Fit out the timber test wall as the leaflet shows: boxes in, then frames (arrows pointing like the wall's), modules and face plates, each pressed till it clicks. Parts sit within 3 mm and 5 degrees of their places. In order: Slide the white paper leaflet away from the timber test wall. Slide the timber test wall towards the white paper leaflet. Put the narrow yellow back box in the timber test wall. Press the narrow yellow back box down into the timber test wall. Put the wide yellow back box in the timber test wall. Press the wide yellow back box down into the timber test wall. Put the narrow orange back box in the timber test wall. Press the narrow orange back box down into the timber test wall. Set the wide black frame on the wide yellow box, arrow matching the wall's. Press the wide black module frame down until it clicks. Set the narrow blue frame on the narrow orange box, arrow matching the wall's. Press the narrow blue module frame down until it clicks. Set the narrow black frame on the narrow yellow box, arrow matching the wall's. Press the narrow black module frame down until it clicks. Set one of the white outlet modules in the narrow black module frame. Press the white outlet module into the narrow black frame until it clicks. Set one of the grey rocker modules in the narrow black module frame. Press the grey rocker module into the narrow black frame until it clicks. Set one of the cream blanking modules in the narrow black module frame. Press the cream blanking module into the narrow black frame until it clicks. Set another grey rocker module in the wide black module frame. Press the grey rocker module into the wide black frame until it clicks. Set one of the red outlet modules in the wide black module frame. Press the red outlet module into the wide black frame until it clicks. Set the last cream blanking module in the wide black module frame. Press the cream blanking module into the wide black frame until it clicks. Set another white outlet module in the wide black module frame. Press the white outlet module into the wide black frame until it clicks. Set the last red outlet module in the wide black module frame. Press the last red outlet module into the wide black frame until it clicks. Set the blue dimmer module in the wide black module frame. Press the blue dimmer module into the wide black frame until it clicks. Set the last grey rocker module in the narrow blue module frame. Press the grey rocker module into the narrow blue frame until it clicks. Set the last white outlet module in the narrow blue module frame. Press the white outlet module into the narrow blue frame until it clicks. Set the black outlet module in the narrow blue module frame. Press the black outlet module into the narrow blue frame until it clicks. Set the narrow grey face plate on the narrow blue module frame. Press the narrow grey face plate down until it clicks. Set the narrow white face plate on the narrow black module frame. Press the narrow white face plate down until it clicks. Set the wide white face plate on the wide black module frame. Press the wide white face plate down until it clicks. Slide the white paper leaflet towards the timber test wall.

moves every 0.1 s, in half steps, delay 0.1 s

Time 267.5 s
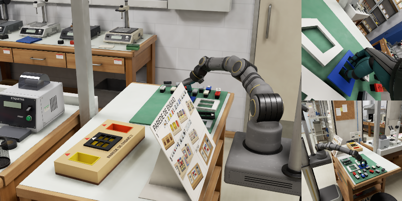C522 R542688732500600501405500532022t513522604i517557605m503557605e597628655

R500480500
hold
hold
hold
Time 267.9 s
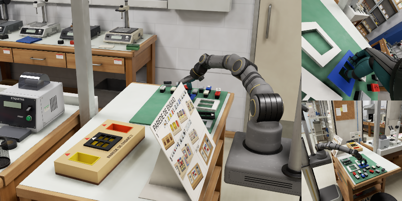C522 R542686732500600501405500532022t513522604i517557605m503557605e597627655

hold
R492486491
R482474478
R464468450
R445472422
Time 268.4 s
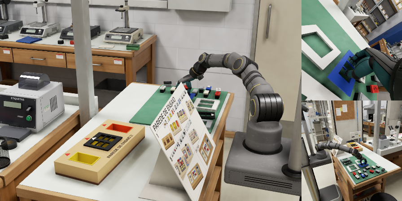C522 R541683730500600501405500532022t513522604i517557605m503557605e598625654

R426480395503502500500
R414484378
R406484369504502501500
R404484365504502501500
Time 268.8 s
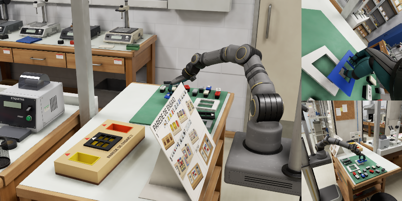C522 R527680712500600503406499533022t513522604i517557605m503557605e598607646

R402484363
R404486365504502501500
R404486365504502501500
R403484366504504501500
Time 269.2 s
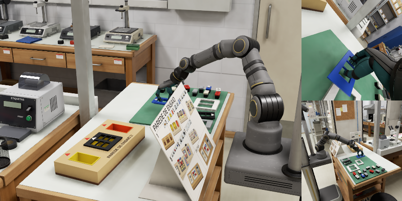C522 R513678693500600505406498534022t513522604i517557605m503557605e593599638

R403484366504502501500
R403484366504502501500
R406484366504502501500t500511498
R406484366504504501500
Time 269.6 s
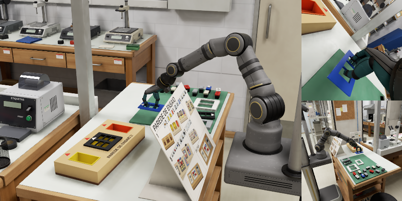C522 R497675672499600508407497536022t513522604i517557605m503557605e582592626

R404484365504504501500
R403484366504502501500
R403486366504502501500
R407490370504502501500
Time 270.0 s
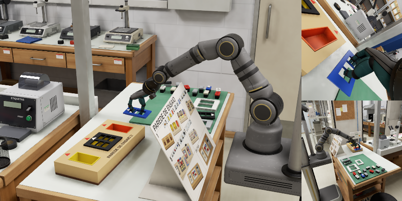C522 R480673648499599510407495537023t513522605i517557605m503557605e569591608

R418496386
R432498406
R454506434502500501500
R469510456502500501500
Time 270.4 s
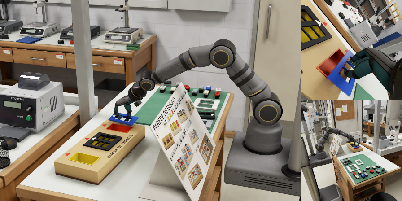C522 R467672631499599512408495538023t513522605i517557605m503557605e562594598

R483512476
R490512487
hold
hold
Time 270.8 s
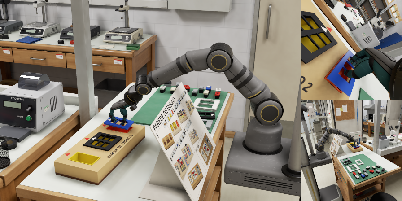C522 R465674628499599512408494538023t513522605i517557605m503557605e560596596

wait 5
R502500504
hold
hold
R502498501
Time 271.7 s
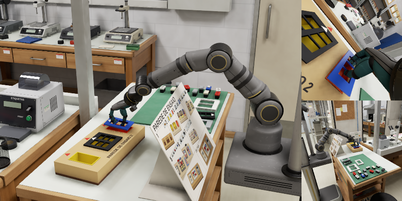C522 R465675628498599512408494538023t513522605i517557605m503557605e560596596

hold
R500498500
R500500500501502498500
R498504499501504496500
R500508500
R499510502
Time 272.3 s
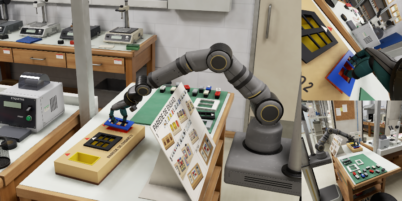C522 R465675628499599513408494539023t513522605i517557605m503557605e559596595

R500510503
R500508503500502500500
R502506501
hold
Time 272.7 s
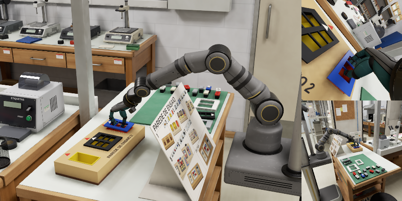C522 R465677628501599513408495540023t513522605i517557605m503557605e558597595

hold
hold
R501500498500498500500t499511497i501494499
R501502496
